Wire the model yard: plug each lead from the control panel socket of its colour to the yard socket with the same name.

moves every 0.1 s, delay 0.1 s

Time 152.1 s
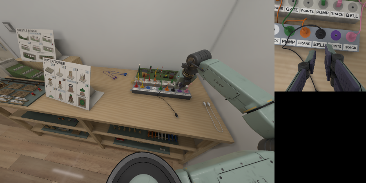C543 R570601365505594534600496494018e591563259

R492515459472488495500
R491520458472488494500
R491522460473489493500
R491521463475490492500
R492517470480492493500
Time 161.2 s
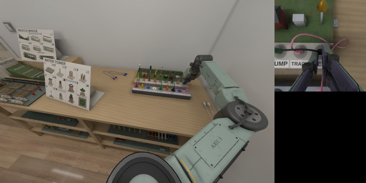C543 R601616402507590543599500484007e583571288

hold
R502511500
R501506499
R501505499
hold
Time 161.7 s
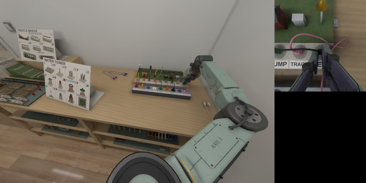C543 R601616402506590543599500484007e583570287

hold
R501505500499500500511
R501504500
hold
R500502500
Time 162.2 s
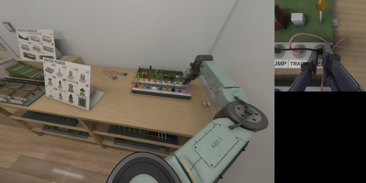C543 R601616402506591542599500484013e583570287

R500494498
R499486495
R499474491
R501465487499500500500
R508467479497501500500
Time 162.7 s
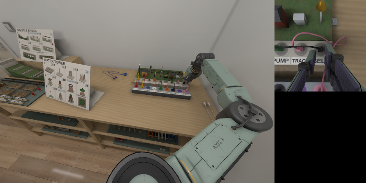C543 R600611400506591542599500484018e583568285

R514477471495501501500
R522490460493500502500
R527498451492500502500
R530509446491501502500
R531519446490501502500
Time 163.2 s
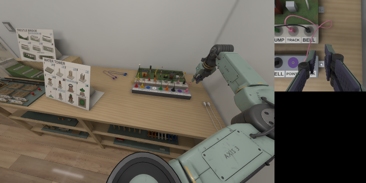C543 R609601383506594533599500483018e586561276

R529528449490501502500
R527531452491501502500
R520524464493500501500
R513517476495500501500
R505507490
